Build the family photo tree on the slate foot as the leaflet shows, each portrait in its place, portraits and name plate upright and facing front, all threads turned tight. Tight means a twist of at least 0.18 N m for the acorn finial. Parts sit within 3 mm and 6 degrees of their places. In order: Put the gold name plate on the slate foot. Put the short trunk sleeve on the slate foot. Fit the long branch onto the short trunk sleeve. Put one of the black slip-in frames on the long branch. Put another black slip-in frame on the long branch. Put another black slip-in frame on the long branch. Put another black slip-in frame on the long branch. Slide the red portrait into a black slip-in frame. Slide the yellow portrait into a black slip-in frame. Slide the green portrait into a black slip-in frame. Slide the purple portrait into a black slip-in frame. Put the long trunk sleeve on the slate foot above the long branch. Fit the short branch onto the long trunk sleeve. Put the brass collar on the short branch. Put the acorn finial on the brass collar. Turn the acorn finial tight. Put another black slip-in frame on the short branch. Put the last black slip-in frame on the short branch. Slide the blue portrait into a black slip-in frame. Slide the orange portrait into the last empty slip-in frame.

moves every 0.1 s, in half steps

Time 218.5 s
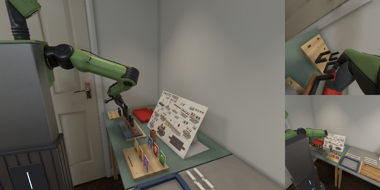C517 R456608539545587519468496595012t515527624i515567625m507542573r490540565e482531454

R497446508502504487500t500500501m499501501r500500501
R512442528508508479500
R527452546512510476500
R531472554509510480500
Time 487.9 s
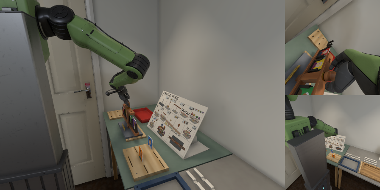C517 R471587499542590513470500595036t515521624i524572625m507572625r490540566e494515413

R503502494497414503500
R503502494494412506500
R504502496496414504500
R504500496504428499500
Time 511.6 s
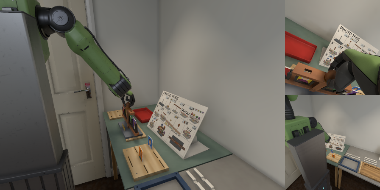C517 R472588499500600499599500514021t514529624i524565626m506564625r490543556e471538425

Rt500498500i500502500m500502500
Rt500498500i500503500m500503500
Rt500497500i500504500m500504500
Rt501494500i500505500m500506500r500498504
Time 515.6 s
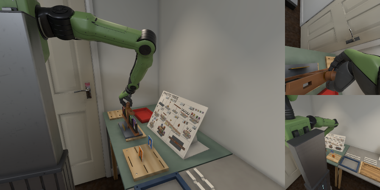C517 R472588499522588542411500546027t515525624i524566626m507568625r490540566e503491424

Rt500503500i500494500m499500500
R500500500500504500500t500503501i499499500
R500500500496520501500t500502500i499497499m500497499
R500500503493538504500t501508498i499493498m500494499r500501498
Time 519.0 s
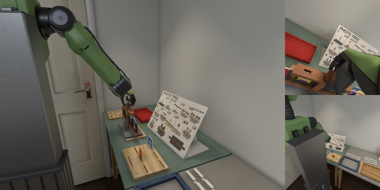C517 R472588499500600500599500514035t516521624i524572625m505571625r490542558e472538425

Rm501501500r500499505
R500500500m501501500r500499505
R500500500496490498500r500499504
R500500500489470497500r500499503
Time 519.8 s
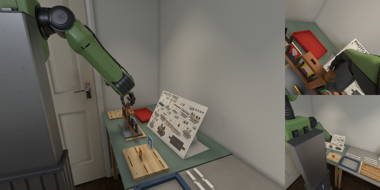C517 R472588499509599487583500556036t515521625i524573625m506572625r490540566e477534421

R493502498485408481500
R492502497488408479500
R492502497492408477500
R494502494496406479500
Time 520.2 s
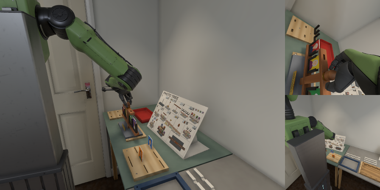C517 R472588499534594493521500598036t515521625i524573625m506572625r490540566e485526414

R497502491500406483500
R500502492502406490500
R500504494502406496500
R502504496499406501500
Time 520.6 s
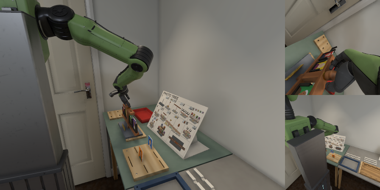C517 R472588499539590521452500588036t515521625i524573625m506572625r490540566e499505415

R504502496499412501500
R504500496503426497500
R503500494507444496500
R503500494510460496500
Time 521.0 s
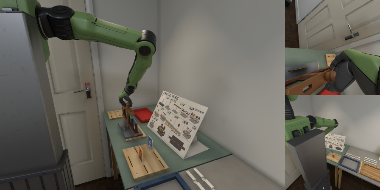C517 R471589499523589540413500550036t515521625i524573625m506572625r490540566e503492424

R503498497507476496500
hold
R500500500
hold
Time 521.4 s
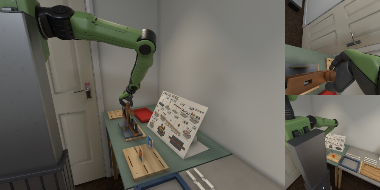C517 R472588498520587546408500540036t515521625i524573625m506572625r490540566e504491424

hold
hold
hold
R498500504500508500500t500506500i500495500m500496501
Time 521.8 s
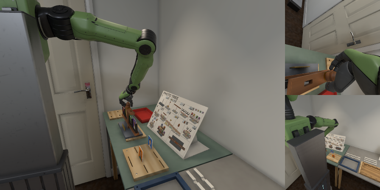C517 R472588498520587545409500540036t515521625i524573625m506572625r490540566e504491424

R497500506499514501500
R498498504499510501500t500506500i500494500m500495500
Rt500506500i500494500m500494500
Rt500501500i500494500m500494500
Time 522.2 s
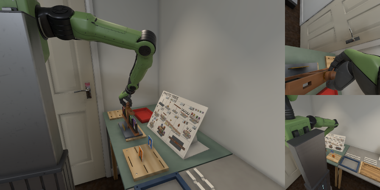C517 R472588499523587543411500546024t515527625i524566626m506567626r490540566e503492423

R499500501500504500500i500497500m500499500
R499500501497516503500t501508498i499497499m500497498r500500499
R499500501493532504500t501516495i499495498m500495497r500500497
R497500503493552504500t502521493i498493497m499492496
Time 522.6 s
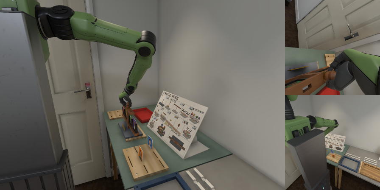C517 R472589499526589538417500557022t514528625i524564626m507565625r490540565e503493423

R496498504496566504500t502519494i499492497r500500497
R494496506501572501500t503518495i499491498m499491497r500500497
R494496506501574499500r500500497
R496496504501574501500m500492497r500500497
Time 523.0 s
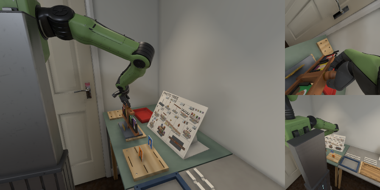C517 R472588499540590520456500590020t515529624i525565626m506565625r490540561e498507415

R497496506498572507500
R498496507498572510500i497489497r500501497
R498496507500572514500
R501496507501572516500
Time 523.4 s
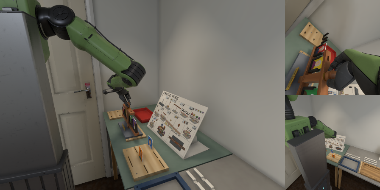C517 R472588499537593497508500600020t514530624i524565626m506565625r490541557e487524413

R504496504504570516500r500501499
R504496504507570516500
R506496503510570516500
R504496502512572516500r500501499
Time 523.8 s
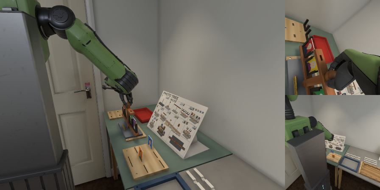C517 R472589499520597486557500582020t514529624i524564626m506565625r490542556e479532418

R504496502514572514500
R506496500515570510500
R504496499517568509500
R504496499517562506500
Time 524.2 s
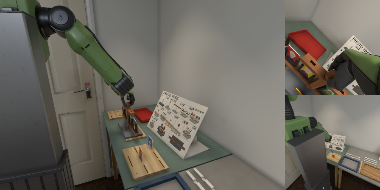C517 R472589499504599490590500543020t514530624i524565626m506564625r490543556e474537423

R503496497515550505500
R501496499514534503500
R501496499513522502500
R501496499508512500500
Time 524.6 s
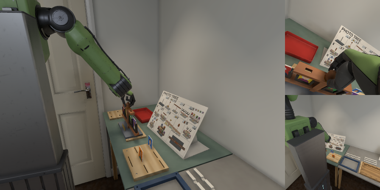C517 R472588499500600500599500516020t514529624i524565626m506564625r490543556e472538425

hold
Ri499489496m500494498
hold
Rt503513496i499492497m500495498
Rt501505499i499498500m500498500
Rt500499500i499501500m500501500
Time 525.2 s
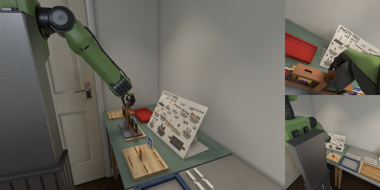C517 R472588499500600501599500514022t514528625i524565626m506564625r490543556e472538425

Rt500499500i499503500m500502500
Rt500498500i500504500m500504500
Rt500497500i500504500m500504500
Rt501494500i500506500m500506500r500498504
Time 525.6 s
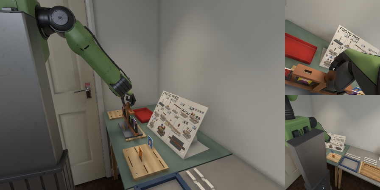C517 R472588499500600502599500514029t514525625i524570626m506569625r490543556e472538425

Ri500504500r500497506
Rt501497500r500497507
Rr500499506
R500500500497498500500
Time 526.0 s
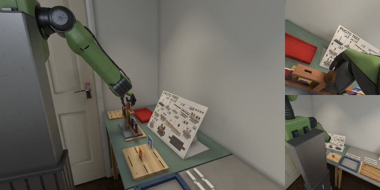C517 R472588499500600501599500515037t515521625i524573626m506572625r490540564e472538425

R499500501490482498500t500501500r500501502
R497500503483462497500i500499500
R500500503479440492500r500500501
R497500503479422490500
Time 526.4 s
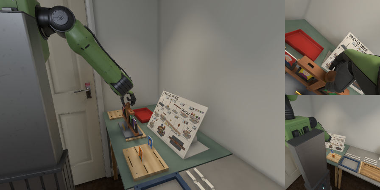C517 R472588499506599489589500546035t515522625i524572626m506572625r490540566e474537424

R496500501482414487500
R494500500482414484500
R493502498485414481500
R492502500489414480500
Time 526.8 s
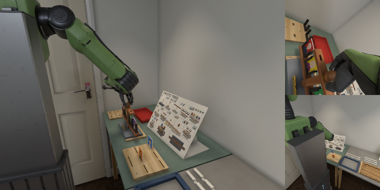C517 R472588499527596487543500590035t515522625i524572626m506572625r490540566e480531418

R492502497495414480500
R494502494498412480500
R496502493500412483500
R497502491502414487500
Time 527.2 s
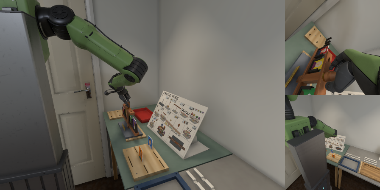C517 R471588499542590509480499598035t515522625i524572626m506572625r490540566e491519413

R500502492502424493500
R502502496500438497500
R501502499499454501500
R501500499500470503500
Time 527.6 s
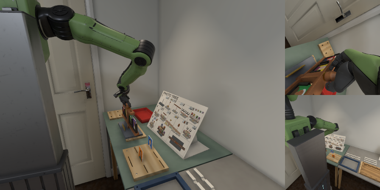C517 R471588499536590526441500581035t515522625i524572626m506572625r490540566e500502417

R501500499499484501500
hold
hold
hold
Rt500506500i500493500m501496501
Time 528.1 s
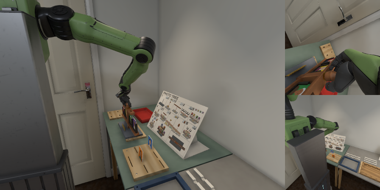C517 R472588499535590527438500578035t515522625i524572626m506572625r490540566e501499419

R499500499
Rt500506500i500493500m500495500
Rt500505500i500495500m500494500
Rt500500499i500498499m500494499
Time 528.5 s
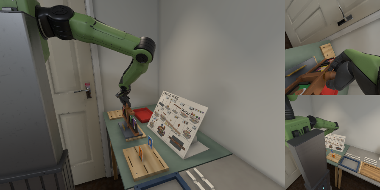C517 R471588499535590527438500578024t515527625i524566626m506567626r490540566e501499419

R500500500500504500500t500502499i500496499m500499499
R499500501501518499500t501509498i499493498m500497498r500500499
R499500501501534499500t502516497i499491498m500494498r500500497
R499498501501554501500t502520494i498489497m499492497
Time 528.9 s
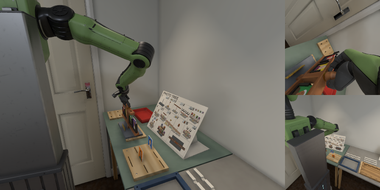C517 R471589499538590523448500586022t514528625i524564626m507566625r490540565e499504416

R500498506500568503500r500500497
R500498506498574507500t502517495m499491497r500500497
R501498507498574510500i498488496r500500497
R503498506500572514500r500500497
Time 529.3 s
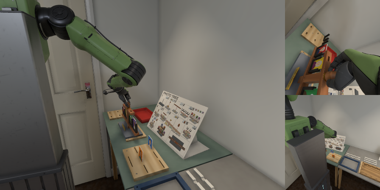C517 R471589499538592498505500600020t515529624i525564626m505566625r490540560e489522413

R504496504502572517500
R506496503505572517500r500501497
R507496502507572516500
R507496502510572516500
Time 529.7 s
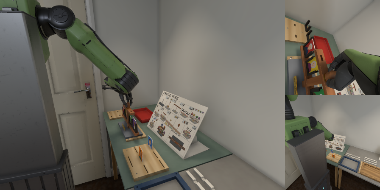C517 R471588500521597486555500583020t515529624i525563625m505565625r490541557e480531417

R507498499511572514500r500501499
R506496497515572513500
R506496497515570510500
R504498496515562507500i497490497r500501499
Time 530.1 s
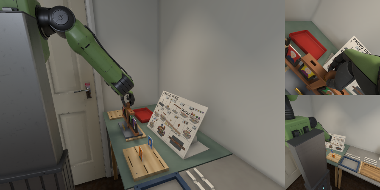C517 R472589500505599490589500545020t515529624i525563625m505565625r490542556e475536423

R502498496514550506500
R502498496511536503500
R502498496510524502500
R502498496506514500500
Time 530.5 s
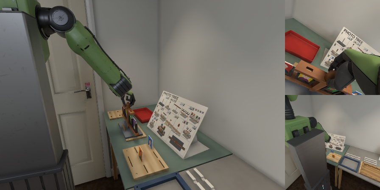C517 R472589500501600497598500522020t515529624i524564626m505564625r490543556e472538425

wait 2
Rt500513496i499492498m501495498
R500498497500498500500t500504499i500497499m500498499
Rt500499500i500501500m500501500
Rt500498500i499502500m499502500
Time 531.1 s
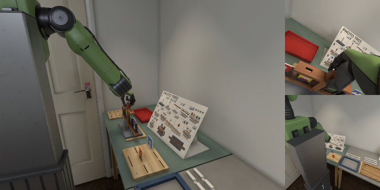C517 R472588499500600498598500520022t516528625i525565626m505565625r490543556e472538425

Rt500497500i499503500m500503500
Rt500496500i500504500m500504500
Rt500495500i500507499m500505500r500498504
Ri500505499m501504500r500497506
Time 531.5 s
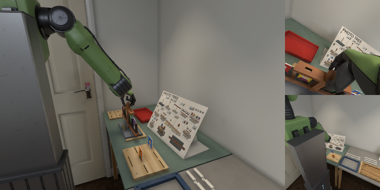C517 R472588499501600498598500521031t516523625i524570626m505570625r490542557e472538425

Rt499498500r500498508
hold
R500498500500498500500r500500504
R500500500496486498500
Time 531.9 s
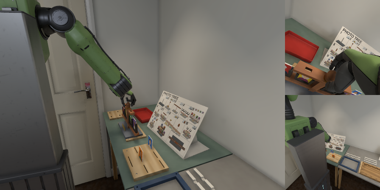C517 R472588499501600498598500521036t515521625i524573625m506572625r490540565e472538425

R500500500489472497500
R499500501485458495500
R497500503485448493500
R497500500487448493500
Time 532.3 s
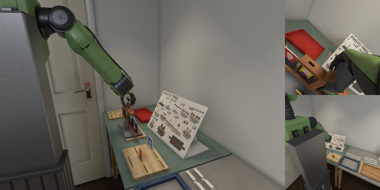C517 R472588499505599490590500543036t515521625i524573625m506572625r490540566e475536423

R497500500492456494500
R497500500493468496500
R497500500496480496500
R499500501499490499500
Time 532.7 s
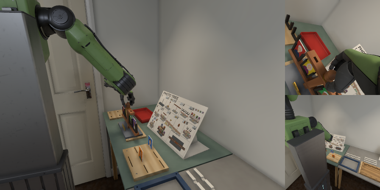C517 R472588499514598486573500569036t515521625i524573625m506572625r490540566e477534420

hold
hold
R499500499
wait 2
R500500503t500505499i500497500m500496500
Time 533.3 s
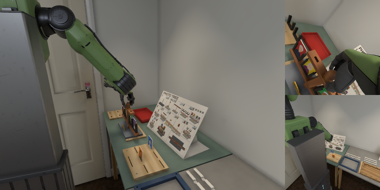C517 R472588499514598486572500569036t515521625i524573625m506572625r490540566e477534420

R498502504t500506499i500496500m500495500
Rt500505500m500495500
R499500501t500503500i500496500m500495500
Rt500503500i500496500m500495500
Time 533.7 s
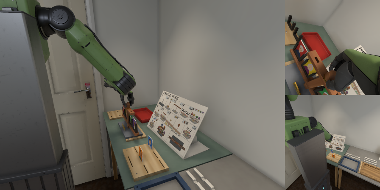C517 R472589500514598486572500569026t515527624i524568625m506566625r490540566e477534420

Rt500501500i500496500m500499500
Rt500499500i500496500m500501499
Ri500496500
R500500500501508501500t501512497i499496499m500493498r500501499
R500498500504520504500t502522493i498491497m499488496r500500497
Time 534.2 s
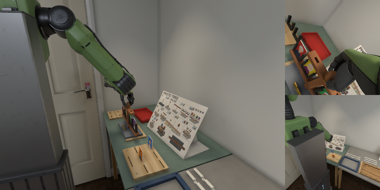C517 R472589500513598486573500568023t515527624i524564625m506565625r490540565e477534421

R501498499507532504500t502521494
R501498499510540507500t503522493i498490497m500489496r500500497
R501498499511542506500t503523493m500489496r500500497
R501498499511542506500t503524492i498489496m500488496r500500497
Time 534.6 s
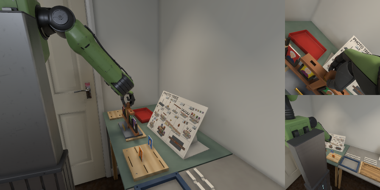C517 R472589499505599490589500546020t515529624i524564625m506564625r490540561e474536423

R501498499510538504500r500500497
R501498499511530503500
R499498499508522503500t503525491i498488496m500488495r500501498
R499498499507514502500t504527490i498487496m500487494r500501498
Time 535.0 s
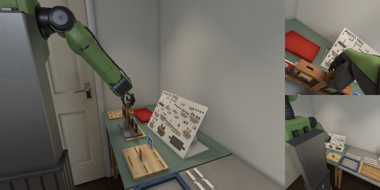C517 R472589499501600497597500524020t514529624i524564625m506564625r490540558e473538425

hold
R500498500t504528489m499486494r500501499
Rt504525491i498488496m499487495
R500498500500502500500t504522492i498490496m500489495r500501499
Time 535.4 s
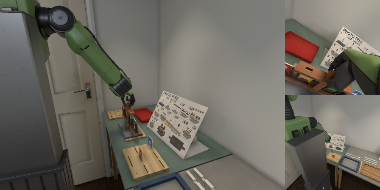C517 R472589499500600498598500522019t514529624i524564625m505563625r490542557e473538424

Rr500501499
R500498500500500500500
Rt502517495i498492498m499492497
Rt501506498i499497499m500497499
Rt500499500i500501500m500501500
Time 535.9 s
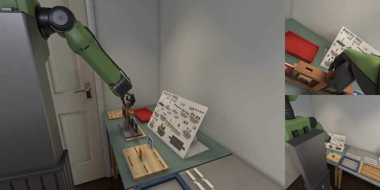C517 R472589499501600498598500521021t514528624i524564625m506564625r490543556e472538425

Rt500498500i500502500m500502500
Rt500498500i500503500m500503500
Rt500497500i500504500m500504500
Rt501495500i500505500m500506500r500498505
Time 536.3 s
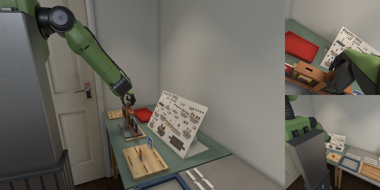C517 R472588499501600498598500521029t514524624i524568625m506568625r490543556e473538425

Ri500504500r500499505
Rr500500506
Rr500499506
R499500499500498500500i500501500
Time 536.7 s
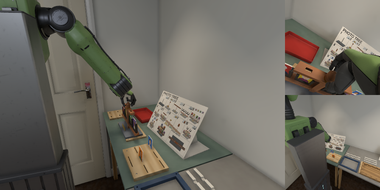C517 R472588499501600498598500521036t515521624i524572625m506572625r490541564e472538425

R499500501494488500500r500499503
R499500501489474497500
R499500501485456495500t500501500
R499500501485446493500
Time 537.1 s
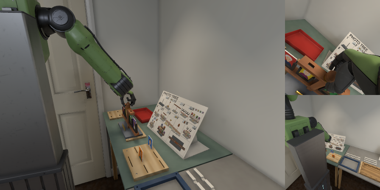C517 R472588499505599490590500544036t515521624i524572625m506572625r490540566e474537424

R499500501487448493500
R496500501490458493500
R496500501493470496500
R497500500496478496500
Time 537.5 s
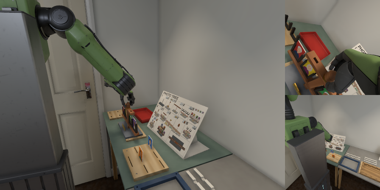C517 R472588499513598486574500567035t515522624i524572625m506572625r490540566e477535421

hold
hold
R499502501500500500500
hold
